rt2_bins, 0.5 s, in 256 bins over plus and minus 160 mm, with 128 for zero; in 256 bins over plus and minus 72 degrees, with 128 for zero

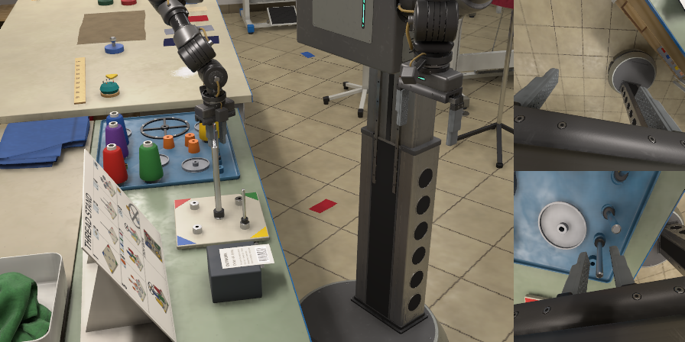R 317 -321 83, 0 0 -100, -100 1 0, 30. L 367 478 412, 0 0 -100, 0 -100 0, 110. Base. Camera 1359 1268 984, -53 -71 -47, -79 61 -3

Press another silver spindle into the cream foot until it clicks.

0 128 128 128 128 128 128 255 128 128 128 128 128 128 0 128 128 128
